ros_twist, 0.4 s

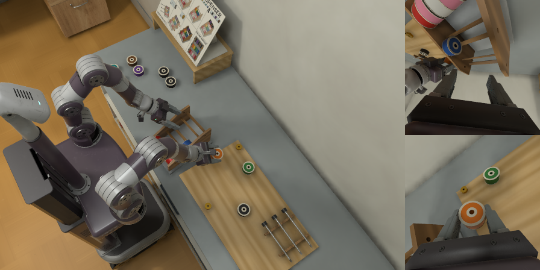R 501 -153 97, 71 -13 -69, -37 -90 -22, 55. L 423 51 183, 58 -49 -65, 59 80 -8, 69. Base. Camera 86 -603 1548, 26 35 -90, 83 -55 2

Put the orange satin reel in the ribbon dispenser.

right_twist: {linear: {x: -0.086, y: 0.049, z: 0.123}, angular: {x: 0.90, y: 0.42, z: -0.57}}
right_gripper: {position: 0.046}
left_twist: {linear: {x: 0.015, y: 0.156, z: 0.032}, angular: {x: -0.91, y: -0.15, z: 1.45}}
left_gripper: {position: 0.069}
cmd_vel: {linear: {x: 0.000, y: 0.000}, angular: {z: 0.000}}
